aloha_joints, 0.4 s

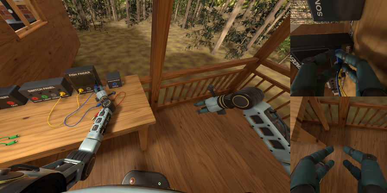R joints 9 55 -5 123 61 -83 94, 478 -279 120, 44 24 -86, 47 -88 0, 20, tips 19 -18 131, 19 18 131, -19 18 131, -19 -18 131. L joints 14 7 -5 77 -71 -46 79, 632 403 51, 74 67 -12, -12 -4 -99, 0, tips 19 1 128, 19 -15 131, -19 -3 130, -19 14 132. Torso joints 708. Base. Camera 130 5 566, 67 5 -74, 8 -100 0
[0.250, 0.130, -0.085, 1.347, -1.242, -0.801, 1.384, 0.00, 0.019, 0.001, 0.128, 0.019, -0.015, 0.131, -0.019, -0.003, 0.130, -0.019, 0.014, 0.132, 0.163, 0.963, -0.081, 2.151, 1.062, -1.445, 1.633, 0.18, 0.019, -0.018, 0.131, 0.019, 0.018, 0.131, -0.019, 0.018, 0.131, -0.019, -0.018, 0.131, 0.708, 0.000, 0.000, 0.000]

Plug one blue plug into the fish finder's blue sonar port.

[0.309, 0.134, -0.086, 1.265, -1.252, -0.786, 1.408, 0.00, 0.019, 0.001, 0.128, 0.019, -0.015, 0.131, -0.019, 0.019, 0.117, -0.019, -0.010, 0.120, 0.179, 0.957, -0.096, 2.139, 1.058, -1.448, 1.631, 0.18, 0.019, -0.019, 0.132, 0.019, 0.018, 0.131, -0.019, 0.018, 0.131, -0.019, -0.018, 0.131, 0.707, 0.000, 0.000, 0.000]
